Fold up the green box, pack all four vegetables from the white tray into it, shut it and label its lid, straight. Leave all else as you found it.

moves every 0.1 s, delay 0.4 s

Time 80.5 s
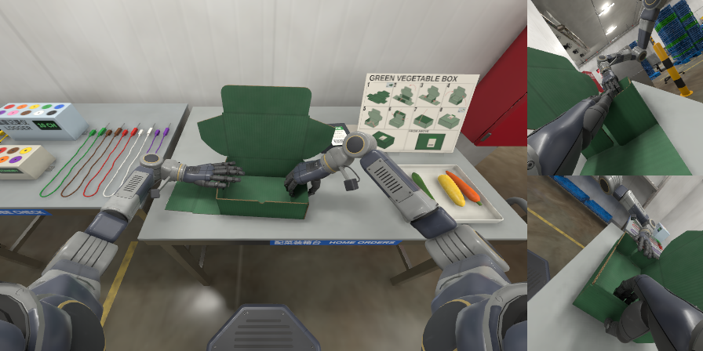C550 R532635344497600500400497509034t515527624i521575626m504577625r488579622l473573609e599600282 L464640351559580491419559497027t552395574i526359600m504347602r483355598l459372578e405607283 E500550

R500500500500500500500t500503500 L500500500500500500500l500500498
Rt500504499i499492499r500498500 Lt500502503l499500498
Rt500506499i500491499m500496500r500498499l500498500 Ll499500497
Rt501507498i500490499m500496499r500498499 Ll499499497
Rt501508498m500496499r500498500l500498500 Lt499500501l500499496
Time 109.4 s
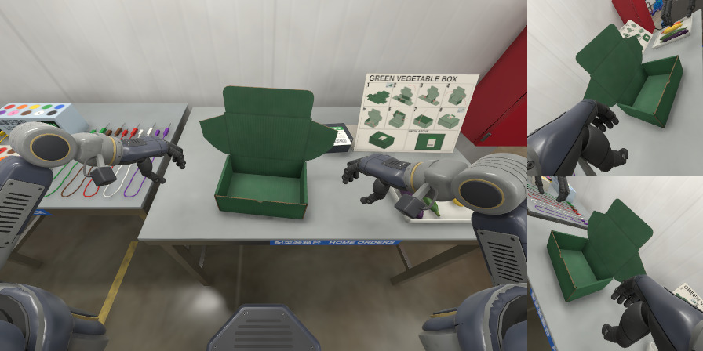C550 R557599322492598516455482587046t515516624i521577625m504577625r488577622l473579609e611603246 L438599337512598513434518427045t515483624i521423625m504424625r487423621l472421610e378588254 E500550

R501499498 L499498497
hold
hold
hold
R514503501499508501500t500502500i500499500r500499500l500498500 L510495501501495500500
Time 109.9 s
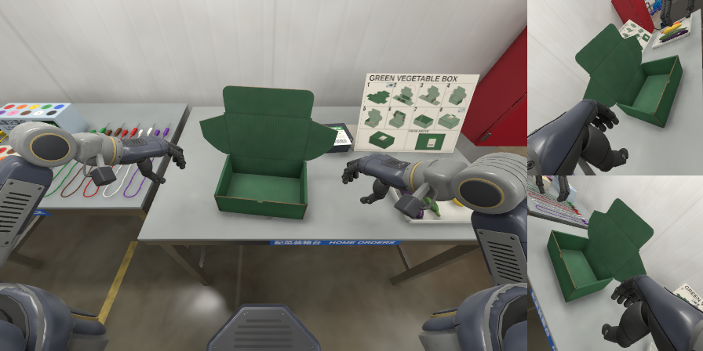C550 R557599321492598515454483587046t515516624i521577625m504577625r488577622l473579609e611603246 L438599337512598513433517428045t515483624i521423625m504424625r487423621l472421610e378588254 E500550

R527506504499515502500t500507500i500497500m500499500 L520490503501490500500
R532507505500518503500t500503500i500499500 L524488503500489501500
R532506505500518503500t500507499i500496500m500498500 L522489503500490501500e498481521
R530506505499518503500t500497500i500501500m500499500 L513493501500493500500
R528506505499518503500i500501500
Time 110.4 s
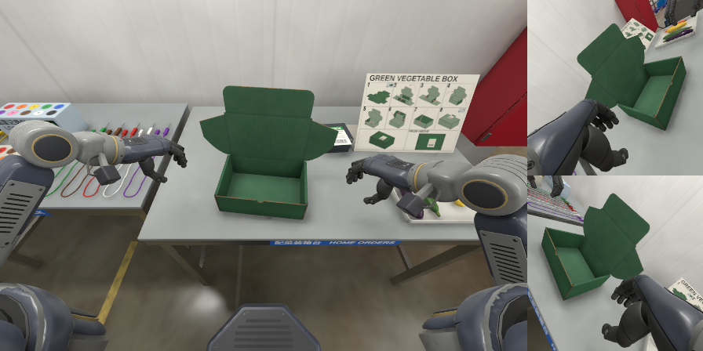C550 R562599322492599515462483591044t515518624i521577625m504577625r488577622l473578609e611603244 L441597337512598514437518424045t515483624i521423625m504424625r487423621l472421610e378587255 E500550

R527505505499518503500e497503492 L500500499
R527505504500517502500e498502493
R527506504500517502500
R527506504499518503500 L500499499
R527505504499518503500
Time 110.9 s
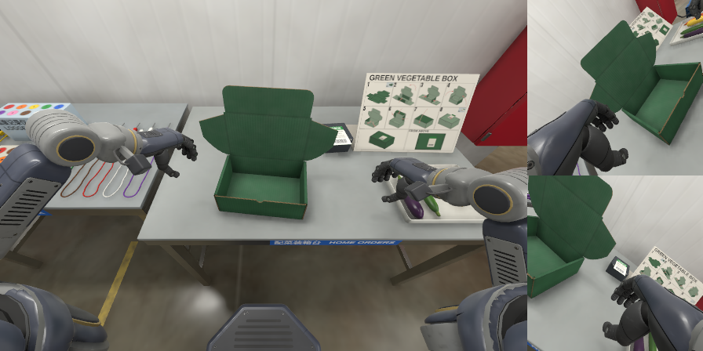C550 R578603325491598517496483598041t515519624i521576625m504575625r488576622l473578609e607608237 L448593338509599515447517417045t515483624i521423625m504424625r487423621l472421610e377581262 E500550

R526505504499518503500
R525505504499518503500
R524505504500518502500
R525505504500518502500e501498504
R525505504499517503500
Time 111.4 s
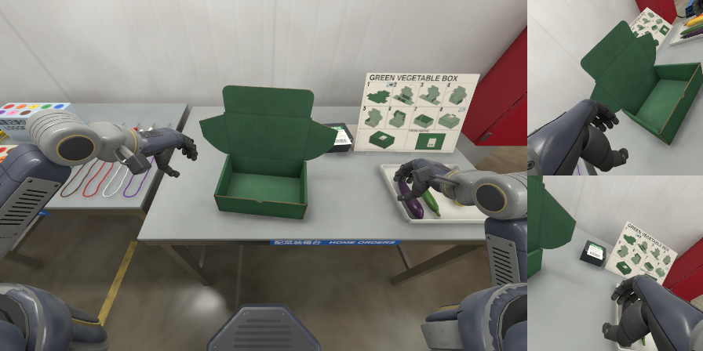C550 R593606328492598518530485594042t515518624i521576625m504575625r488576622l473578609e605610235 L448593338509598515447517417045t515483624i521423625m504424625r487423621l472421610e377581262 E500550

R525505504499517503500
R525505504499518502500
R525505504499518502500
R525505505500518503500
R526505505500518503500
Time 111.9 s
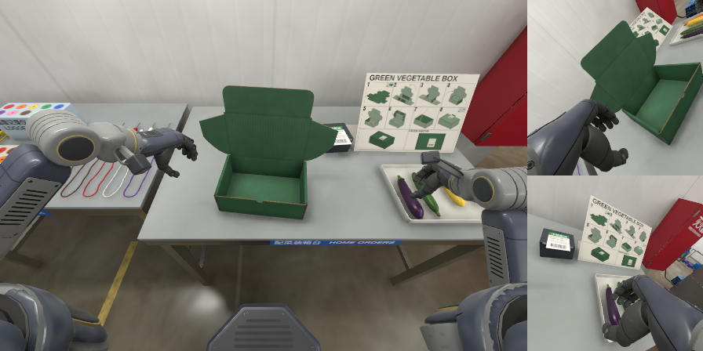C550 R607609330492598519560489579042t515518624i521576625m504575625r488576622l473578609e605610237 L448593338509598515447517417045t515483624i521423625m504424625r487423621l472421610e377581262 E500550

R526505504499517503500e505493510
R526505504499517503500e506492511
R527505504499518502500e505493513
R528506504499518502500e505494514
R528505505500518503500e505493514
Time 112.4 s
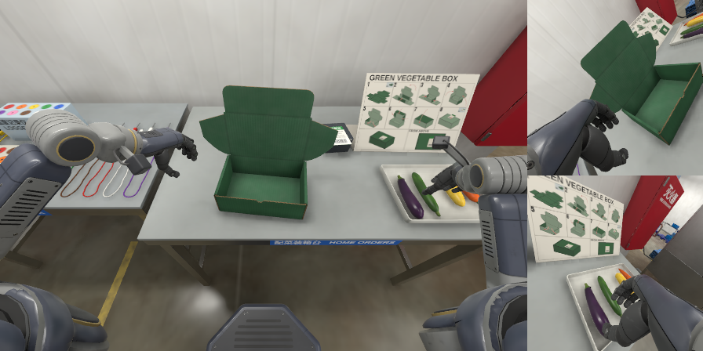C550 R621612333494598521584494554042t515518624i521576625m504575625r488576622l473578609e606609243 L448593338509598515447517417045t515483624i521423625m504424625r487423621l472421610e377581262 E500550

R528506505500518503500e504492515
R529506505499518502500
R530506505499517502500
R529505505499516502500
R518503503500510501500
